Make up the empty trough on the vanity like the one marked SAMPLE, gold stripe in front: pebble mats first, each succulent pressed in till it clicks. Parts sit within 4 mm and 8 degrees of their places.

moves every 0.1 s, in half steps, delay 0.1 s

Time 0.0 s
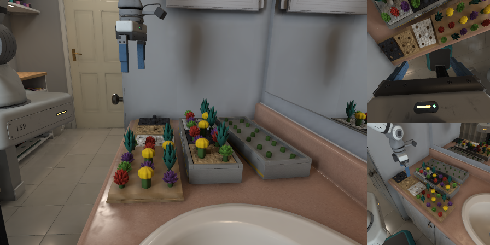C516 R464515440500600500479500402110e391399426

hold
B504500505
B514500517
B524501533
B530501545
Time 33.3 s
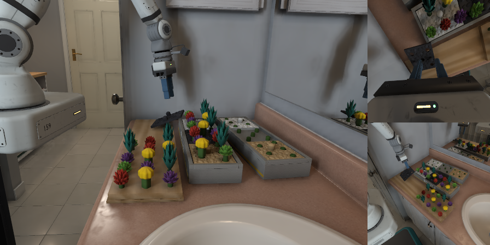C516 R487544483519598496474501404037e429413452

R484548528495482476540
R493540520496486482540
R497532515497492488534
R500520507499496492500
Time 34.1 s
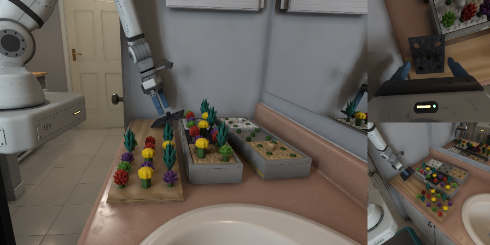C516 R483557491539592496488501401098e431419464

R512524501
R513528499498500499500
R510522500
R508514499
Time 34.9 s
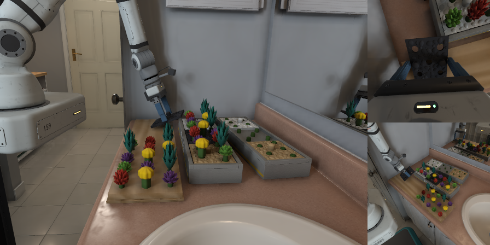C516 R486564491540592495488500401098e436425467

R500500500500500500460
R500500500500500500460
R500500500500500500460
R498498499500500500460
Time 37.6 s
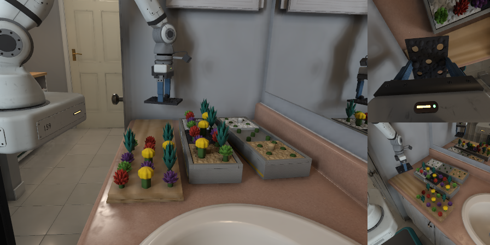C516 R483545488500600500480500402085e433416454

R537436473500518500500
R563448454500530500500
R580470442500538500500
R584486440500540500500
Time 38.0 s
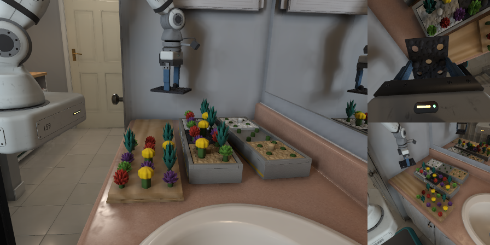C516 R492534482500600500465500406085e431413448

R582496439500540500500
R581500440498540499500
R584500440498540499500
R583500441498540499500
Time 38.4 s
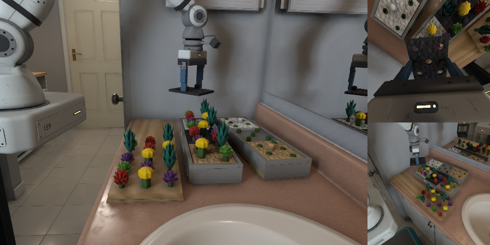C516 R512533468499600500436500423085e443418441

R584500440501538498500
R584500440501538498500
R584498440500540500500
R583500441498540499500
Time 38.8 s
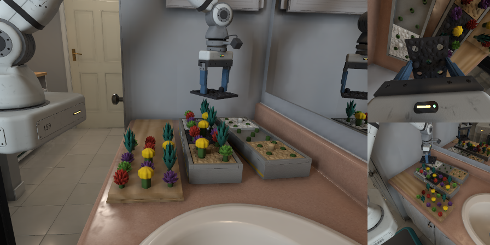C516 R530533455499600501417500445085e453425436

R583504441498540499500
R581510440498540499500
R580528442500538500500
R572550449501534498500
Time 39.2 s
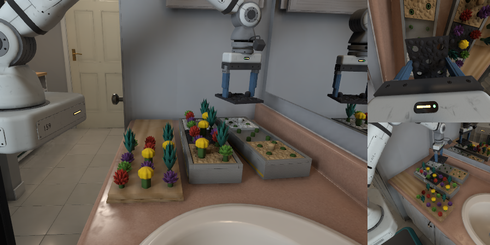C516 R546535445499600500405499468085e461433432

R552570463500524497500
R528576478498514499500
R510566493
R504550498
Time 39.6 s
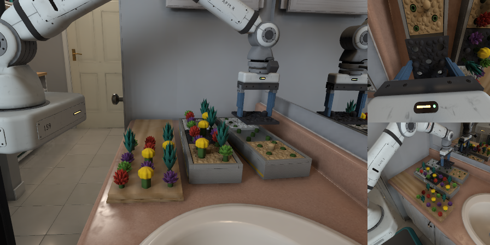C516 R555549438499600500401499483085e472448429

R500526500
hold
hold
hold
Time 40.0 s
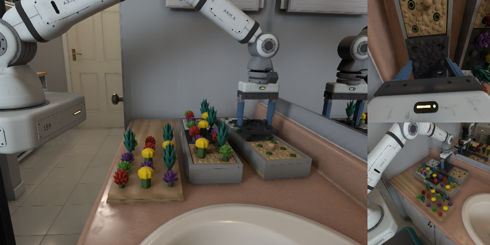C516 R556554438500600500401500483085e474451429

hold
R500502500
R498506499
R498510499
R498510499
R500510500501498498500
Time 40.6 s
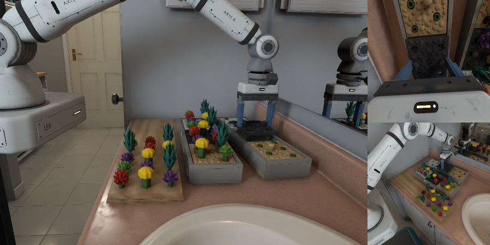C516 R556556438500600500401500483085e474452429

R500510500
R498510499500500500500
R500510500
R500510500
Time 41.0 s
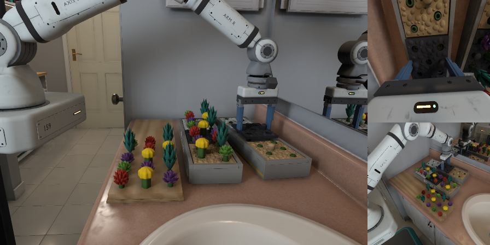C516 R556558438500600500402500482085e475453429

R500510500
R498510499
R500510500
R499508502
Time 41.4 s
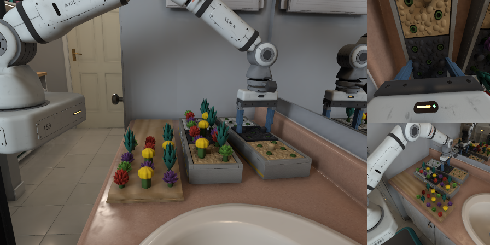C516 R556561438500600500402500482085e475454429

R499506502
R500498500
hold
hold
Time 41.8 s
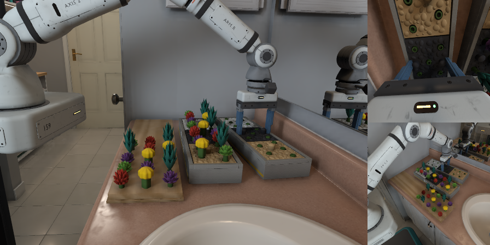C516 R556561438500600500402500482085e476455429

hold
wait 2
R499500502500500500511
hold
hold
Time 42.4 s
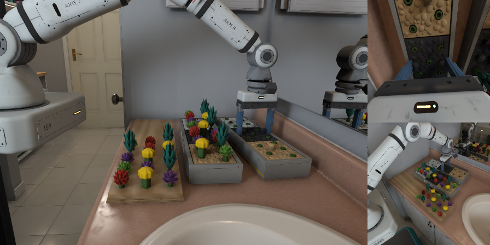C516 R556561438500600500402500482085e476455429

hold
hold
hold
R498472499
R495442496500498500500
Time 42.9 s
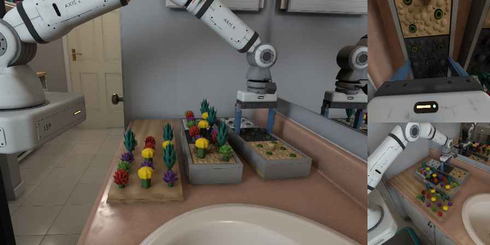C516 R556561438500600500402500482096e475454429

R478420486500494500500
R456422473500490500460
R434444459500484500460
R418468450500480500460
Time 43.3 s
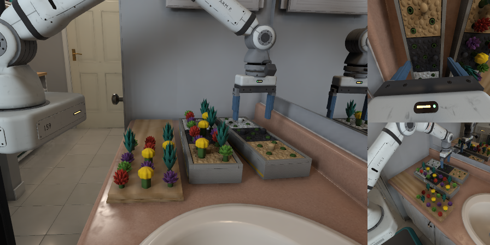C516 R551547435500600500402500479096e469443427

R411490445500478500460
R408500443499478502460
R408504443499478502500
R408504443499478502500
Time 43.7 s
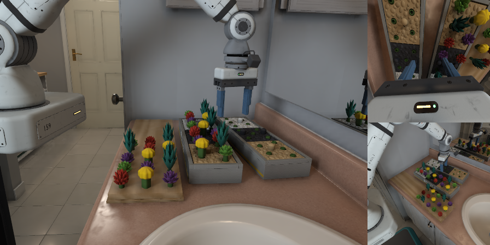C516 R531544422501600500408501462062e456426420

R408504443502478501500
R407506444502478501500
R410506444499478502500
R411504445499478502500
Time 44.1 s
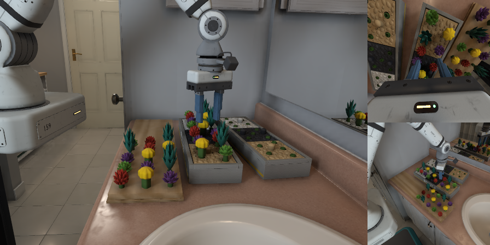C516 R515545411501600501414501449044e448420415

R418504450499480502500
R427504457500482500500
R443502466500486500500
R459502475499490502500
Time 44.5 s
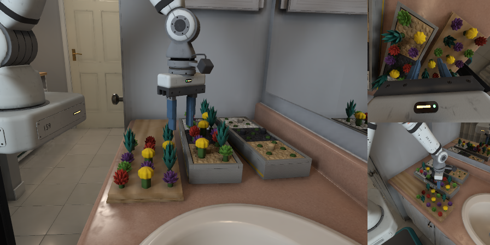C516 R496546399501600501423501436044e438413409

R478502486
hold
R500498500500500500500
hold
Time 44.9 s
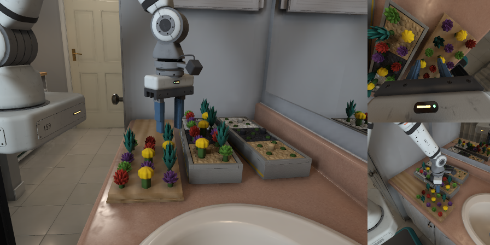C516 R492546396500600500425500433044e437413408

R500500500
hold
R501500496
R500506493
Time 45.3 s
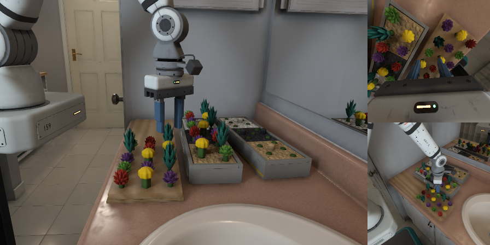C516 R492546396500600500426500433044e437413408

R499538494
R501570498
R500582500
R500570500
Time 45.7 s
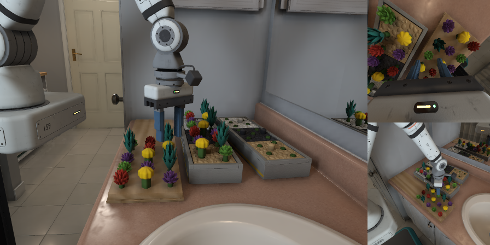C516 R492554395500600500426500433044e443417406

R497548500
R500526500
R500510500
hold
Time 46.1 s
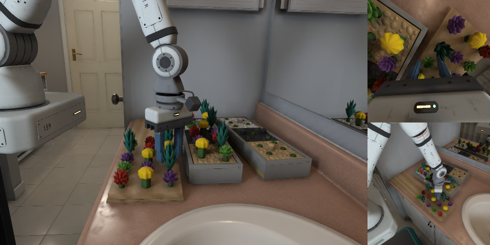C516 R492565395500600500426500433044e450423404

hold
R500500500500500500460
R500500500500500500460
R500500500500500500460
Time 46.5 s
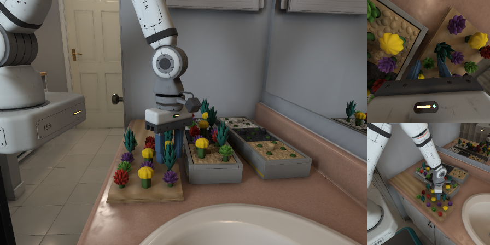C516 R492565395500600500426500433044e451423404

R500500500500500500460
hold
hold
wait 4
R500470500
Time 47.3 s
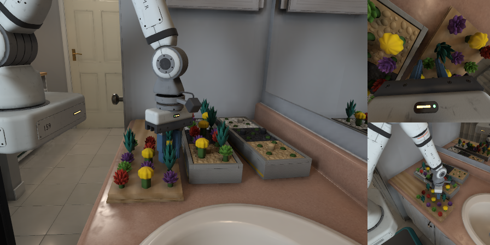C516 R492565395500600500426500433033e451423404

R500438500
R500408500
R503396500
R522394501500504500500
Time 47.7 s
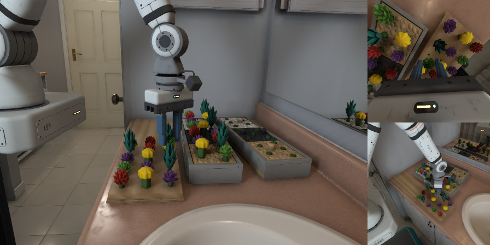C516 R492551395500600500426500433033e443417406

R542402501500508500500
R570426499500514500500
R593452499500520500500
R608476498502522501500
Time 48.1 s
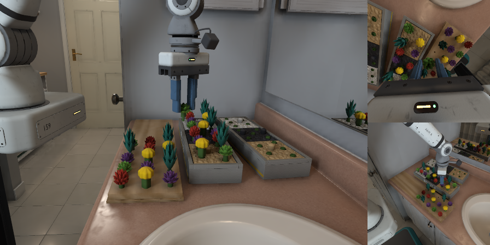C516 R506532395500600500419500441033e436412409

R613490498500524500500
R613496498500524500500
R613498498500524500500
R614498499501522498500
